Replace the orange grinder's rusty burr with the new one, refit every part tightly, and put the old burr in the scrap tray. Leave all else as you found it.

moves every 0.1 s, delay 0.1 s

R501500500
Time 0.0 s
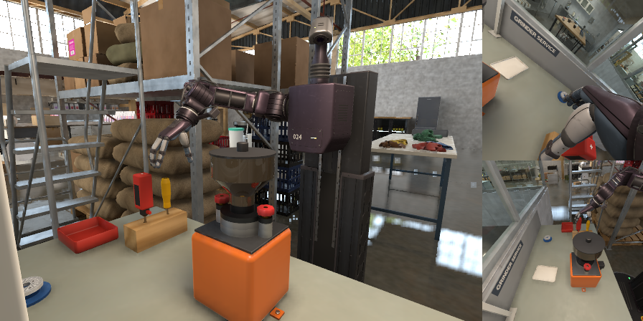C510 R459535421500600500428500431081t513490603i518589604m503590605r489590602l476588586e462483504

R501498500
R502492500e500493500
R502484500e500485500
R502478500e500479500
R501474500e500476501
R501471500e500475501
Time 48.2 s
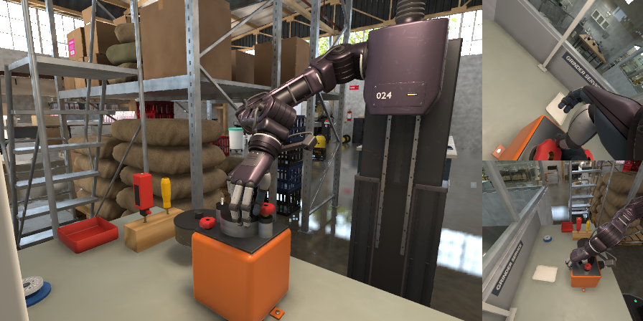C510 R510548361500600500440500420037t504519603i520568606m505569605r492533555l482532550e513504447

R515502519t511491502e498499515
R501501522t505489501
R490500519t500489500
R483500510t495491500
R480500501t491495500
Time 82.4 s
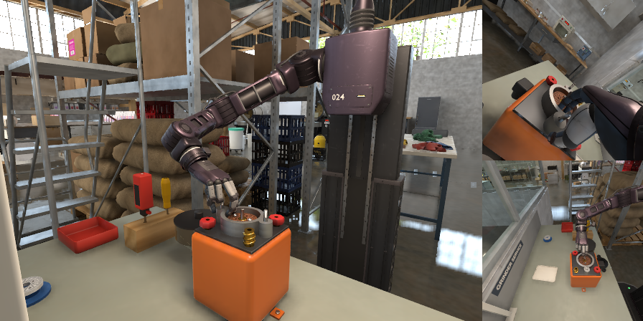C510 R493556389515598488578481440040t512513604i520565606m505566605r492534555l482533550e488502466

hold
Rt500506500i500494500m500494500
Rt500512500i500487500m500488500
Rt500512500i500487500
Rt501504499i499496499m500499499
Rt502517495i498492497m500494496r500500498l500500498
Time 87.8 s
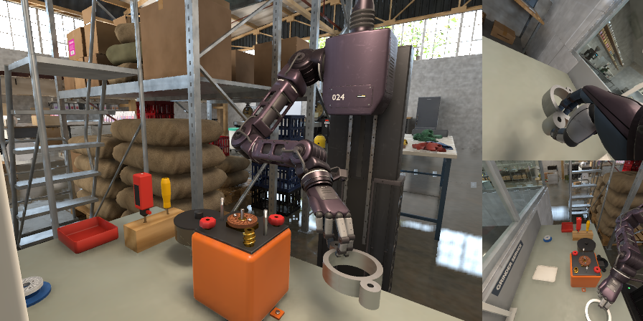C510 R549567364503598482513482403027t511520604i520560606m505560605r491536547l482535542e510524452

R500548501e517513503
R500545501e517512501
R500540501e516510499
R501528501
R500517500t506530488
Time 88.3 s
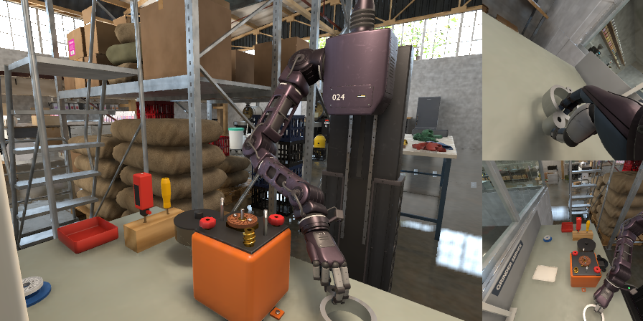C510 R549591364503598482513482403027t511520604i520560606m505560605r491536547l482535542e518530453

R501512500
R500510500
R501505500
R501501500
hold
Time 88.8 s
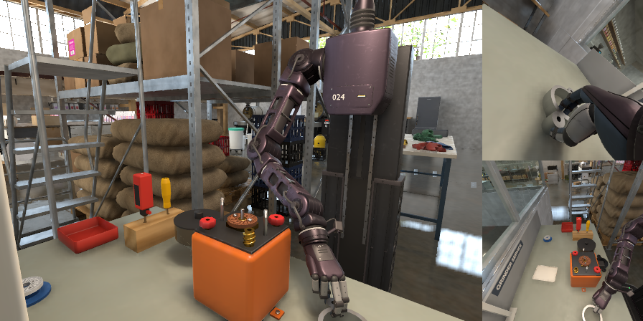C510 R549597364503598482513482403027t513520604i520560606m505560605r491536547l482535542e522532452

hold
hold
hold
R500499500
R499499499t503530488
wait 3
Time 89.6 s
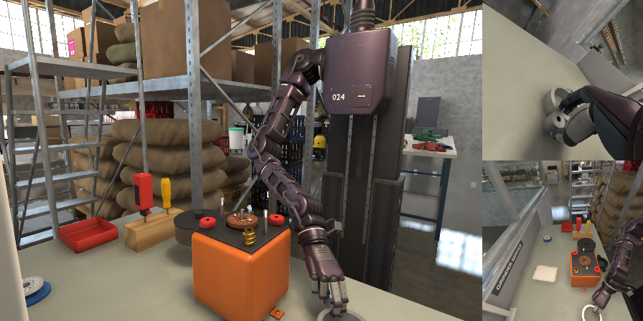C510 R549597364503598482513482403027t513520604i520560606m505560605r491536547l482535542e522532452

R501499500t501516496i500491498m500492498
Rt501500500i500499500m500499500
Rt500498500i500502500m500502500
Rt500497500i499504500m500504500
Rt500492500i500509500m500510500r500500501l500500501
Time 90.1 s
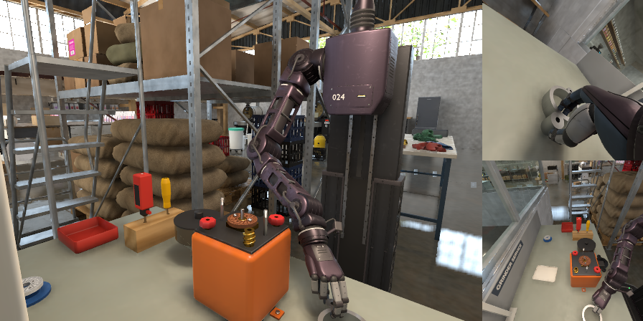C510 R549597364503598481513481403032t513517604i520562606m505561605r491536547l482535542e522532452

Rt500492500i500506500m500507500r500497503l501498504
Rt500495500m500503500r500499504l500499503
Rt500499500r500498504l501499505
Rt500501500r500500505
Rl501499503
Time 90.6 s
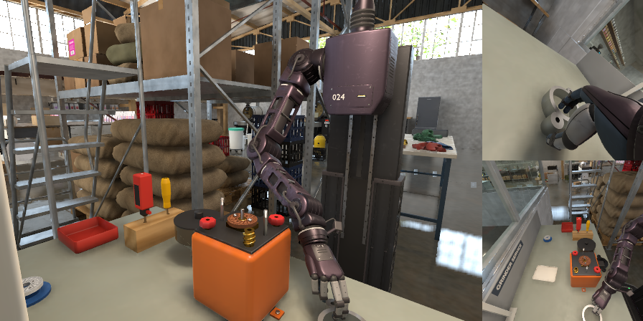C510 R549597364503598481513481403046t513510604i520568606m505568606r491534551l482533547e522532452

hold
Rr500500502l500500501
R501500500
R501493500i500499500
R501479500
R499465501501503500500t500491500i500509500m500509500
